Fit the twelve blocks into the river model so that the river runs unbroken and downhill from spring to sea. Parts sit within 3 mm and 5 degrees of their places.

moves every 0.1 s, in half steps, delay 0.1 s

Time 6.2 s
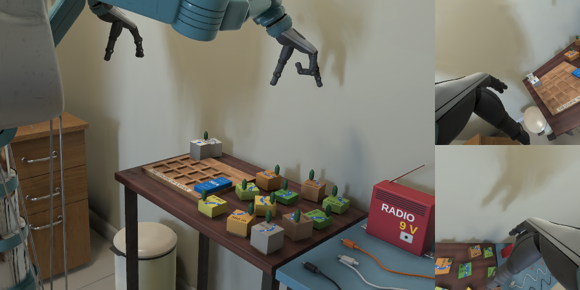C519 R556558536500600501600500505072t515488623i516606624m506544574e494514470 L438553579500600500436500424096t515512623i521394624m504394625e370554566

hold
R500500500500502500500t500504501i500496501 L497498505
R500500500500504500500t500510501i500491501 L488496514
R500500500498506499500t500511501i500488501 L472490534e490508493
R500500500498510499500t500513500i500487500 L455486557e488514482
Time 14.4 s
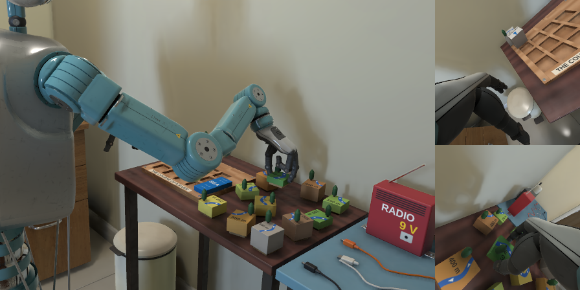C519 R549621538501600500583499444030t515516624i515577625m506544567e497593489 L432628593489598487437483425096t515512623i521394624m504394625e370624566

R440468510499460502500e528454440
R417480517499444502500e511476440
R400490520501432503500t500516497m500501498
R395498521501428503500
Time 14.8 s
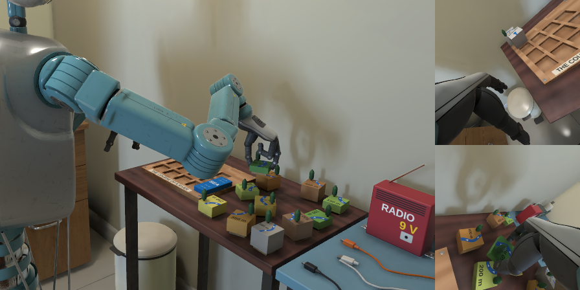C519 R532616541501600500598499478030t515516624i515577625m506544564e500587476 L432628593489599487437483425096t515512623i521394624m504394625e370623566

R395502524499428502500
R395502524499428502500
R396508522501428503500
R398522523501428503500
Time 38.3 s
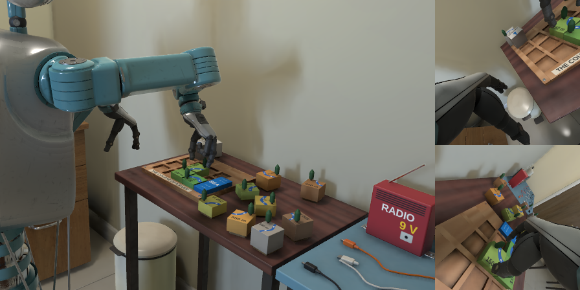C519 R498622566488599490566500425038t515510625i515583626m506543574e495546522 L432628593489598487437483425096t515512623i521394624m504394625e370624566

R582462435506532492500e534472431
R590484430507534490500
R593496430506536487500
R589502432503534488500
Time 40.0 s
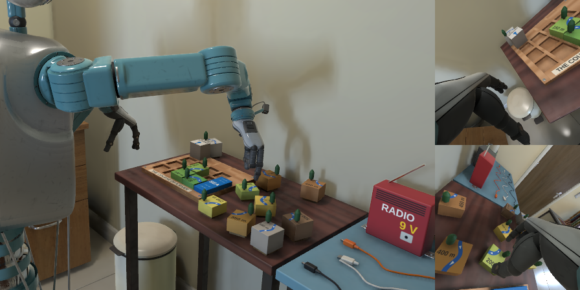C519 R531623540500600500526500403038t515510625i515583626m506543574e505548501 L432628593489598487437483425096t515512623i521394624m504394625e370624566

R499548502
R499544502t500502500i500498500
R500532500t500504500i500495500
R501518498
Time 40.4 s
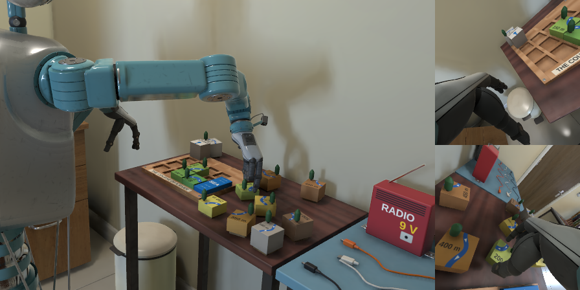C519 R531632540500600500526500403036t515512625i515581626m506543574e505553503 L432628593489598487437483425096t515512623i521394624m504394625e370624566

R500506500t500504500i500495500
Rt500504500i500495500
Rt500501500i500498500
Rt500507499i500492499m500500498
Rt501513498i501487498m500500497
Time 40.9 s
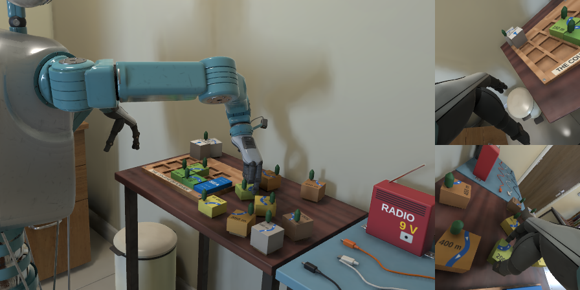C519 R531633540500600500526500403032t515514625i515578626m506543574e505553503 L432628593489598487437483425096t515512623i521394624m504394625e370624566

Rt501516497i502485497m500500497
R500498500t501517497i502483497m500500497
R499490502500496500500m500500497
R495476504500490500500m500500497
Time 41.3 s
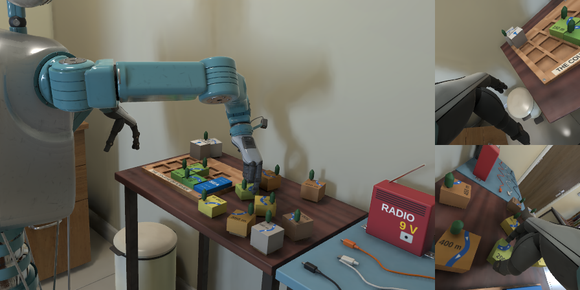C519 R531632540500600500527500404030t516515624i516577625m506543570e505553503 L432628593489598487437483425096t515512623i521394624m504394625e370624566

R487456508500476500500m500500497
R479444513500460500500e502452479
R472456520500444500500m500500497
R466476523500432500500
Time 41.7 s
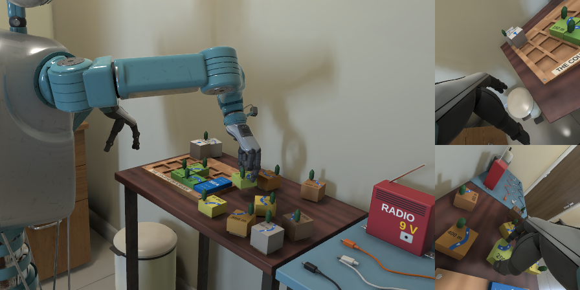C519 R527622543501600500552500415030t516515624i515577625m506544566e505545500 L432628593489598487437483425096t515512623i521394624m504394625e370624566

R463492526500428500500m500500497
R462498525500426500500
R462500525499426502500e505502474
R462500525499426502500m500502499
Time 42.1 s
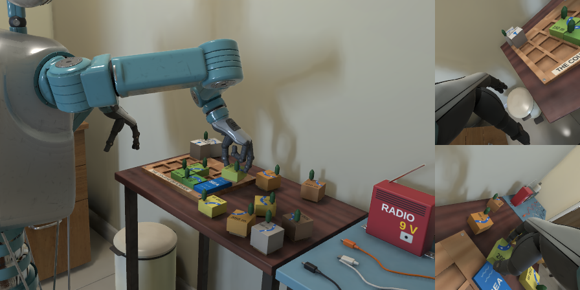C519 R519621548500600500589500454030t516515624i515577625m506544563e506543495 L432628593489598487437483425096t515512623i521394624m504394625e370624566

R463500526502426501500
R462500528502426501500
R463500526500426500500e506508463
R463500526500426500500e504512465
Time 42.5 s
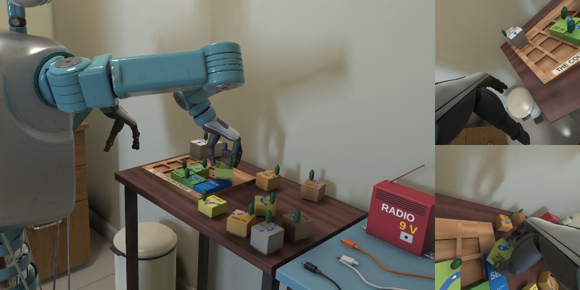C519 R511622554500600500600500507031t516515624i515577625m506545563e507544488 L432628593489598487437483425096t515512623i521394624m504394625e370623566

R463500526500426500500
R464498524502428501500
R469498521502438501500
R474502517500450500500e501512477
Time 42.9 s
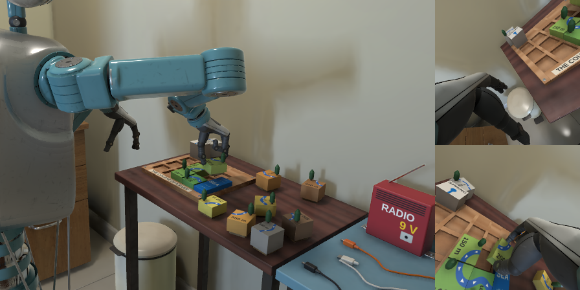C519 R504621559500600500583500555031t516515624i515577625m506545563e507545481 L432628593489598487437483425096t515512623i521394624m504394625e370624566

R483508511500468500500e501516488
R492512504500484500500e501514496
R498510503
R499504502
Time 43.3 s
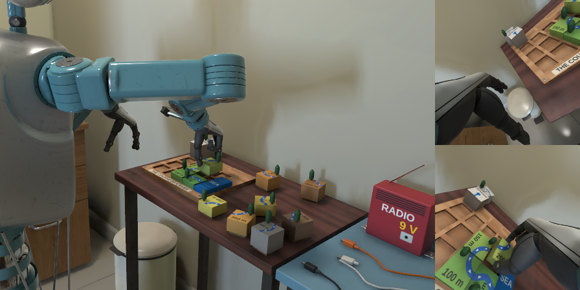C519 R502623561500600500573500568031t516515624i515577625m506545563e507548480 L432628593489598487437483425096t515512623i521394624m504394625e370624566

hold
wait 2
R500502500498500499500
R498504499498500496500
R498508499
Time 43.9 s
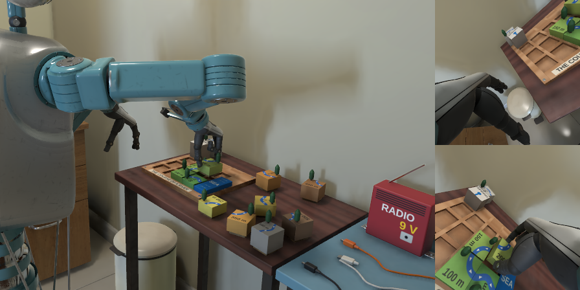C519 R502624561501600499574499568031t516515624i515577625m506545563e507548481 L432628593489598487437483425096t515512623i521394624m504394625e370624566

R500510500
R500512500
R500512500
R500512500
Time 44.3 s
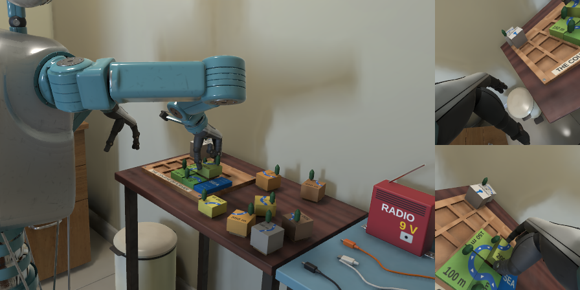C519 R501626561502600499574499568031t516515624i515577625m506545563e507549481 L432628593489598487437483425096t515512623i521394624m504394625e370624566

R498510499
R497510498
R498512499
R500512500
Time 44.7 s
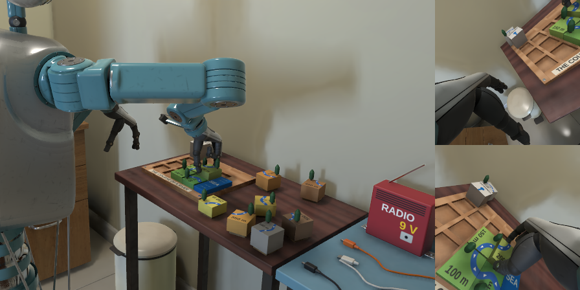C519 R501629561502600499574499568031t516515624i515577625m506545563e508551482 L432628593489598487437483425096t515512623i521394624m504394625e370624566

R500510500
R500508500
hold
R500502500
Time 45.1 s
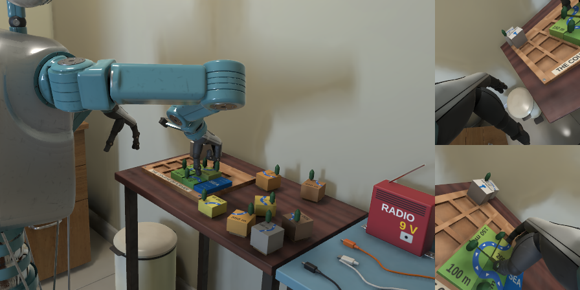C519 R501630561502600499574499568031t516515624i515577625m506545563e508552482 L432628593489598487437483425096t515512623i521394624m504394625e370624566

hold
hold
R500500500t501511499i501489499
R500498500t500503500i500497500
Rt500499500i500501500
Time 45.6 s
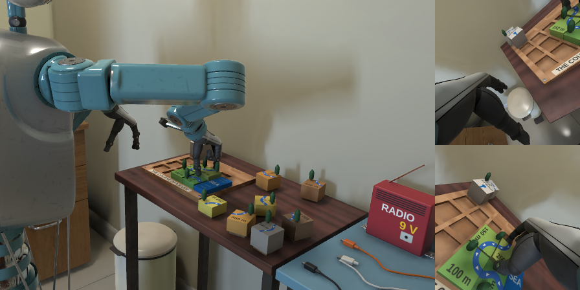C519 R501630561502600499574499568031t516515624i515577626m506545563e508552482 L432628593489598487437483425096t515512623i521394624m504394625e370624566

Rt500499500i500501500
Rt500498500i500502500
Rt500498500i500502500
Rt500496500i500504500m500499503
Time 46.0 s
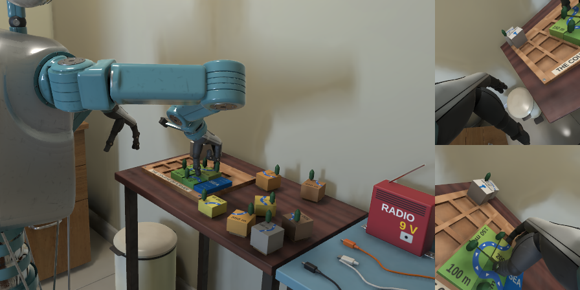C519 R501630561502600499574499568035t516513624i515579626m506545563e508552482 L432628593489598487437483425096t515512623i521394624m504394625e370624566

Rt500498500m500499506
hold
R500492500m500500506
R500478500m500500505
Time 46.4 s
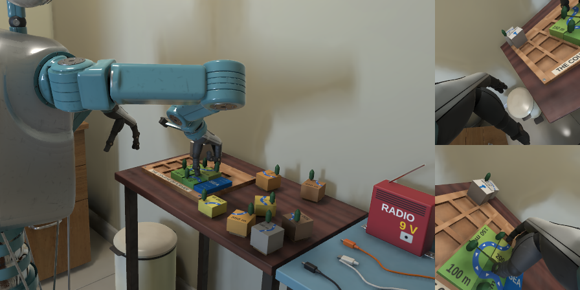C519 R501630561502600499574499568038t515510624i515583626m506544568e508551482 L432628593489598487437483425096t515512623i521394624m504394625e370624566

R500450493m500499505e498472482
R501430484501500503500
R506432458502500504500
R511450430506500506500
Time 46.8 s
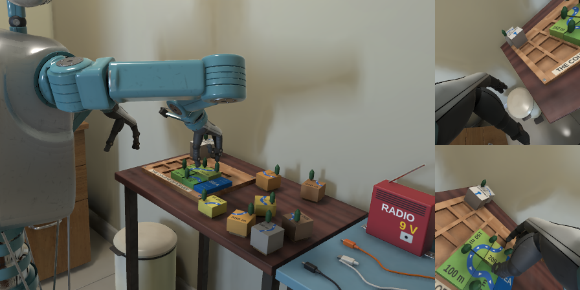C519 R501619558501600500574500568038t516510624i515583626m506543574e507546474 L432628593489598487437483425096t515512623i521394624m504394625e370623566

R512472402509500508500
R515490385509500511500
R518500375509500511500
R520504376511500509500
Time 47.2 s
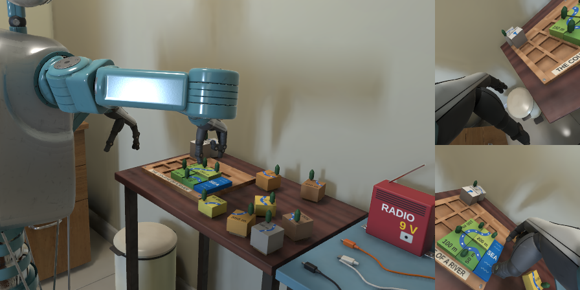C519 R504614537495600506573500568038t516510624i515583626m506543574e496555441 L432628593489598487437483425096t515512623i521394624m504394625e370624566

R513514391509500508500
R507524411507500507500
R502526443504500505500
R500524471
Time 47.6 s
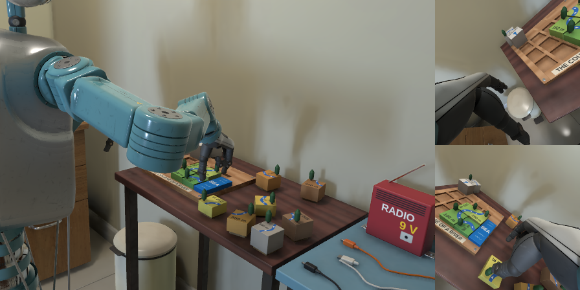C519 R506617516489599513573500568038t516510624i515583626m506543574e476564421 L432628593489598487437483425096t515512623i521394624m504394625e370624566

R502516489
R502506497
hold
hold
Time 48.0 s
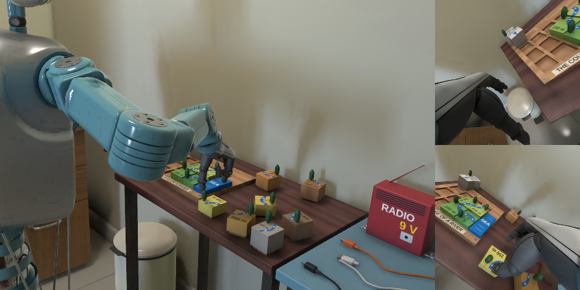C519 R506620514488599513573500568038t516510624i515583626m506543574e475564421 L432628593489598487437483425096t515512623i521394624m504394625e370623566

R500504500
R499512502
R499528502
R500542500
R500550500502498501500
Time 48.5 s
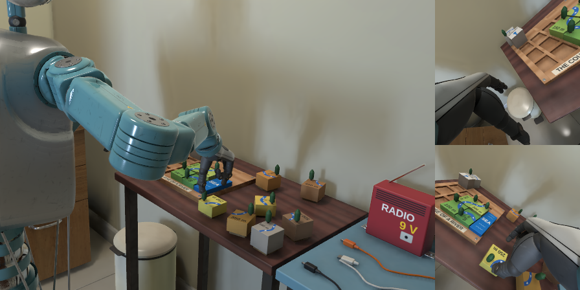C519 R506624514488599513573500568038t516510624i515583626m506543574e477563421 L432628593489598487437483425096t515512623i521394624m504394625e370624566

R498548499t500503500i500498500
R498534499t500505500i500496500e515488510
R500518500i500496500
R502508501t500504500i500495500
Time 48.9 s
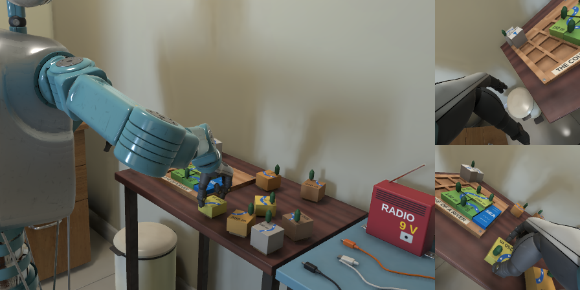C519 R505632514488598513573500569033t516513624i515580626m506543574e479561423 L432628593489598487437483425096t515512623i521394624m504394625e370624566

Rt500499500i500495500
Rt500503500
Rt500510499i501491499m500500498
Rt500517498i501487498m500500497
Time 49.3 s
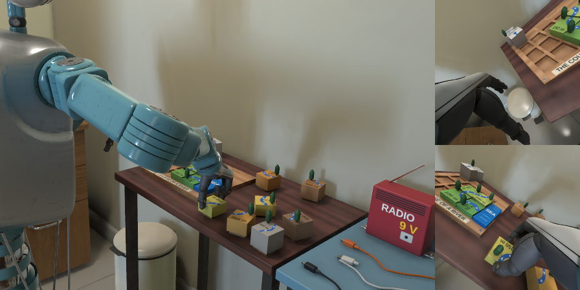C519 R506633514488598513573500569031t516514624i515577626m506543574e479561423 L432628593489598487437483425096t515512623i521394624m504394625e370624566

R501490506500504500500i502486497m500500497
R504474512500512500500t501518497i501483497m500500497e512492508
R510444536500528500500m500500497e531486526
R515418556499544502500m500500497e557482552
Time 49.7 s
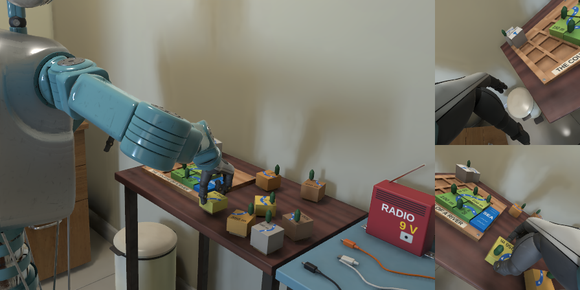C519 R507627517489598514579500561030t515515624i515577625m506543569e482560426 L432628592489598487437483425096t515512623i521394624m504394625e370624566

R517400579498560499500m500500497
R511402592498572499500
R506420595500578500500m500500497e595436667
R501446592500578500500
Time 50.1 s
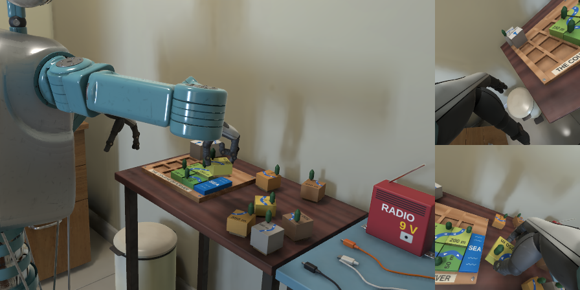C519 R510608535496598517599501516030t515516624i514577625m506543566e501551451 L432628593489598487437483425096t515512623i521394624m504394625e370624566

R500470589498580499500
R502490590498580499500m500501498e518460685
R505500593500578500500e497476671
R505508590501574498500e480494655
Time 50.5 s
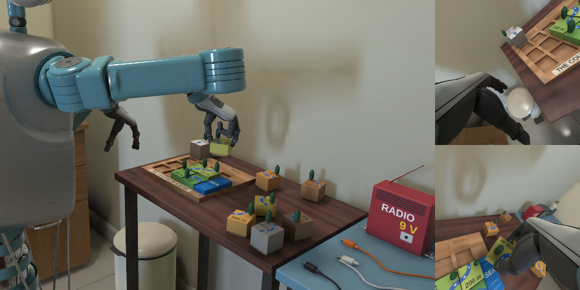C519 R511604554506599516591501460030t515516624i514577625m506544563e506542489 L432628593489599487437483425096t515512623i521394624m504394625e370623566

R504530577500564500500
R506552564500552500500
R505570539501534498500
R502578518501516498500
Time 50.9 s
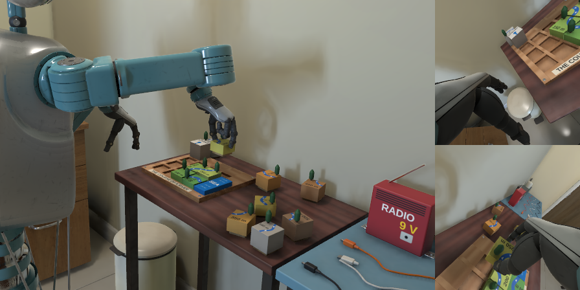C519 R512614568512599512569500428030t515516624i514577625m506544563e501549512 L432628593489598487437483425096t515512623i521394624m504394625e370624566

R501560506
R501534503
R500512500501500498500
hold
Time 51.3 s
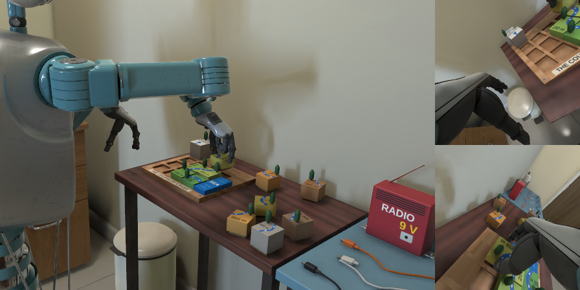C519 R512623568513598512568500426030t515516624i514577625m506544563e500554514 L432628593489598487437483425096t515512623i521394624m504394625e370624566

hold
hold
R502506501500498500500
R504514501
R503520499
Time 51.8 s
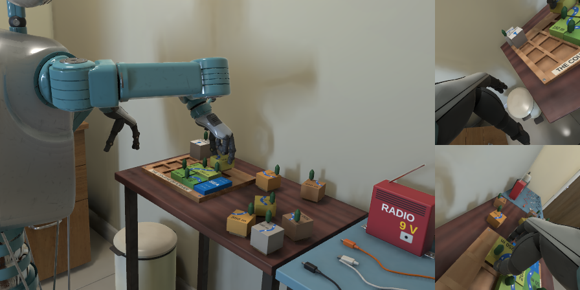C519 R512624568513598512568500427030t515516624i514577625m506544563e500555514 L432628593489598487437483425096t515512623i521394624m504394625e370624566

R500520500500498500500
R499518497
R499516497
R499514497e499500502
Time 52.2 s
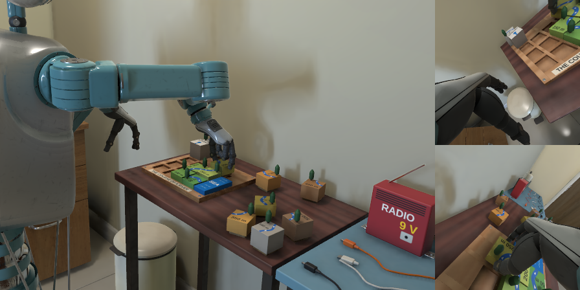C519 R512628568513598512569500428030t515516624i514577625m506544563e500557514 L432628593489598487437483425096t515512623i521394624m504394625e370624566

R500512500
R500510500
R500510500
hold
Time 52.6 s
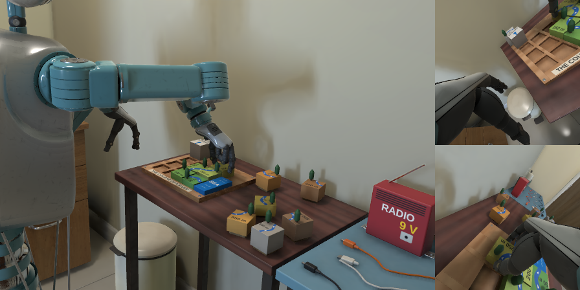C519 R512631568513598512569500427030t515516624i514577625m506544563e500558515 L432628593489598487437483425096t515512623i521394624m504394625e370624566

hold
Rt500513498i502487498
Rt500504500i501496500
Rt500499500i500501500
Rt500499500i500501500
R500500500t500498500i500502500
Rt500498500i500502500
Rt500495500i500505500m500500502
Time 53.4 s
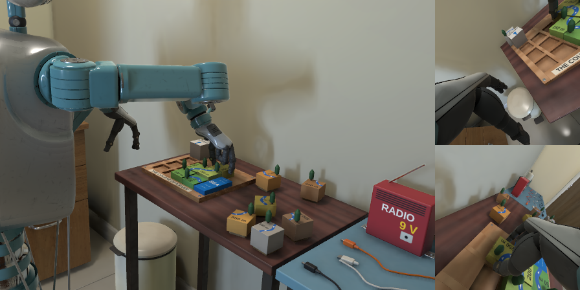C519 R512631568513598512569500428035t515513624i514580626m506544563e500558515 L432628593489598487437483425096t515512623i521394624m504394625e370624566

Rt500497500i500504500m500499506
R500498500m500498507
R500490500i501500500m500499507
R500476500m500500505
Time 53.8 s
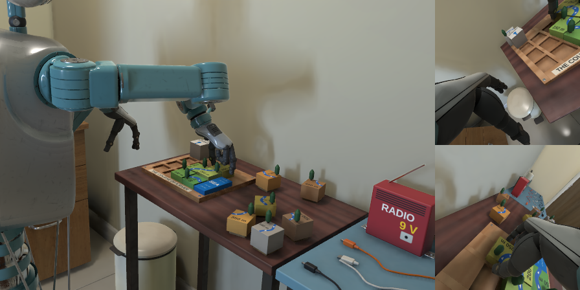C519 R512630568513598512569500428038t515510624i514584626m506543571e500557515 L432628593489598487437483425096t515512623i521394624m504394625e370624566

R502450494
R502430482497498501500m500501502
R507434457496494502500
R512450428495492504500e526466426
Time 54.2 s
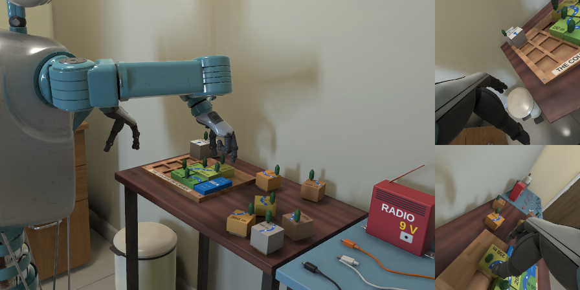C519 R513618564512599511570500429039t515510624i515583626m506544574e503551509 L432628593489598487437483425096t515512623i521394624m504394625e370624566

R516474400496488507500e528474396
R518492382494486506500e524486377
R518500372494484506500e514496367
R519500371492484504500e503502362
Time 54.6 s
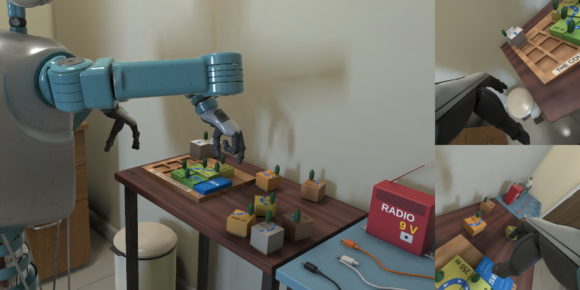C519 R516614540507599509577500436039t515510624i515583626m506544574e507547484 L432628593489598487437483425096t515512623i521394624m504394625e370623566

R521500372491484506500e490510361
R521502372491484506500e475518358
R520500374492484504500
R517502377492486504500
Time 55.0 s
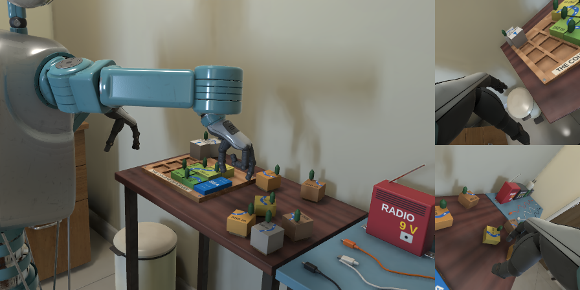C519 R520614513503600504584500446039t515510624i515583626m506544574e502551453 L432628593489598487437483425096t515512623i521394624m504394625e370624566

R515506392492488504500
R513510412493490503500
R509516443496494502500
R504520472497496501500
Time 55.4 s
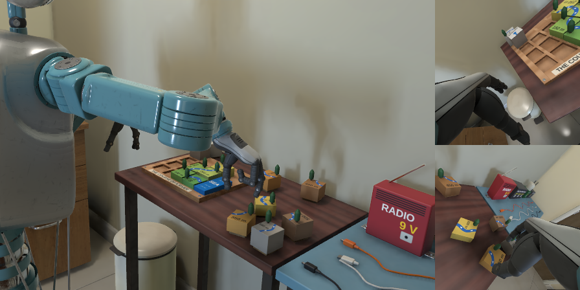C519 R523616494500600501588501453039t515510624i515583626m506544574e490558434 L432628592489598487437483425096t515512623i521394624m504394625e370624566

R502514489
R501506498
hold
hold
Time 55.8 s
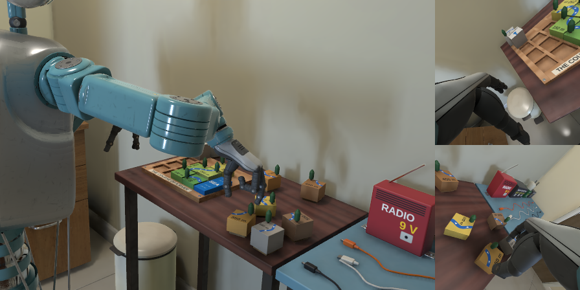C519 R523618493500600500589500454039t515510624i515583626m506544574e490559433 L432628593489598487437483425096t515512623i521394624m504394625e370624566

R500504500
R500512500
R500528500
R500542500
R500548500
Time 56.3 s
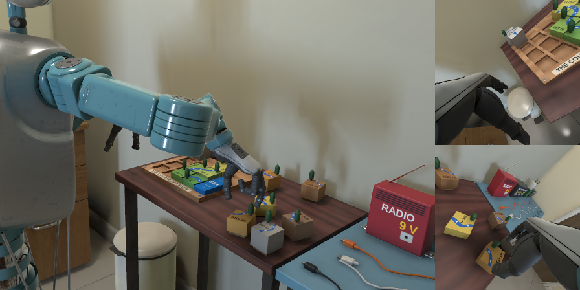C519 R523622493500600500589500454039t515510624i515583626m506544574e491558434 L432628593489598487437483425096t515512623i521394624m504394625e370624566

R500548500t500502500i500498500
R500534500502500501500t500505500i500495500
R500518500
R500508500t500504500i500495500
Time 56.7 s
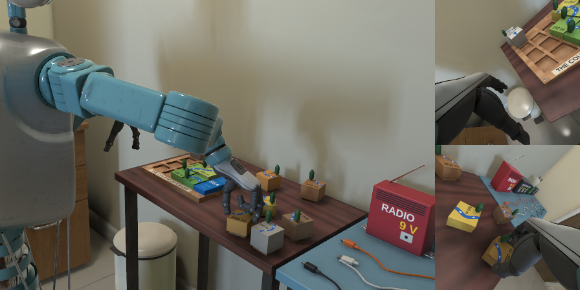C519 R523631493500600500589500454034t515513624i515580626m506544574e492558436 L432628593489598487437483425096t515512623i521394624m504394625e370624566

Rt500504500i500495500
R500500500t500501500i500497500
Rt501508499i501492499m500500498
Rt501514498i501487498m500500497
Rt501516498i501485498m500500497
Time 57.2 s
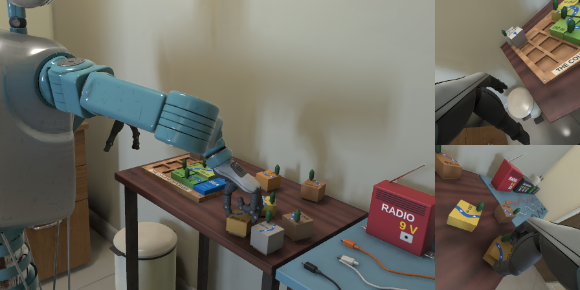C519 R523631493499600500589501454031t515515624i515577625m506544572e492558436 L432628593489598487437483425096t515512623i521394624m504394625e370624566

R500498500t501517497i502483497m500500497
R498490503500496500500m500500497
R496478509500490500500m500500497
R492452526500476500500m500500497
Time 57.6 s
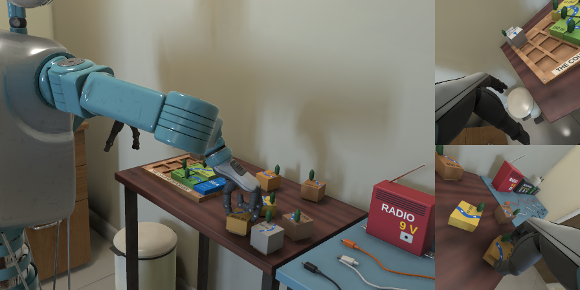C519 R522629493499600500590501457030t515516624i516577626m507544569e491558435 L432628593489598487437483425096t515512623i521394624m504394625e370624566

R488426547500462500500
R480414566501446498500m500500497
R477420578500434500500
R475446584500430500500m500500497
